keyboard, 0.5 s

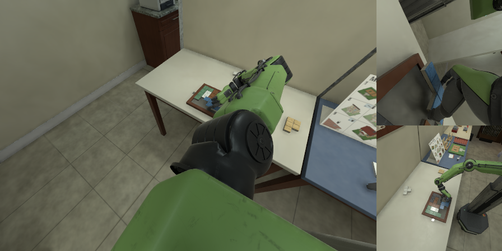R 153 592 536, -55 79 29, -56 -9 -82, 47, tips 16 4 125, 15 88 125, 6 45 63, -10 43 56. Base. Head -59 58. Camera 649, 0 85 53, 100 0 0

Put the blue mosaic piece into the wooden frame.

> d7 f10 i3 l1 x15
